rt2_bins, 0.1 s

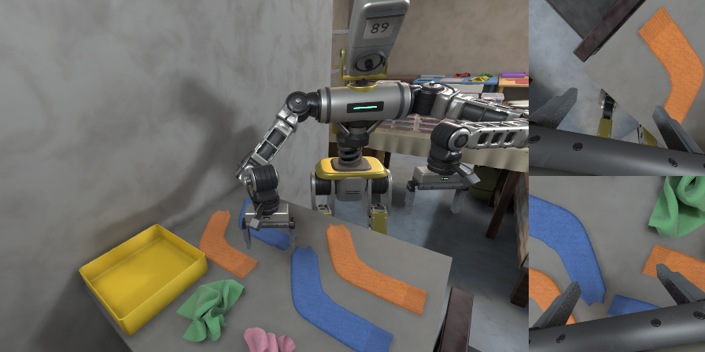R 461 -316 139, 0 0 -100, 0 -100 0, 110. L 381 131 194, 0 0 -100, 0 -100 0, 110. Base. Camera 1010 -239 637, -88 -12 -45, -9 99 -8

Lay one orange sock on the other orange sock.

0 128 128 128 128 128 128 0 128 128 128 128 128 128 0 129 128 128
